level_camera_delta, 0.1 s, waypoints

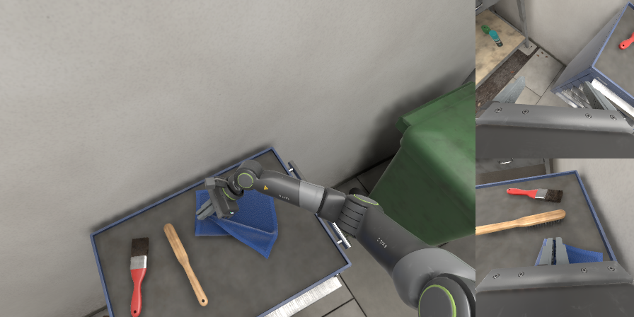R -177 861 297, -71 64 -28, -37 0 93, 4. L -347 844 -319, -46 76 45, 54 -17 83, 110. Camera 1906, -7 87 49, 100 8 0

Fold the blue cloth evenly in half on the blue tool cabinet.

R490510520500510500502 L500500500500500500500
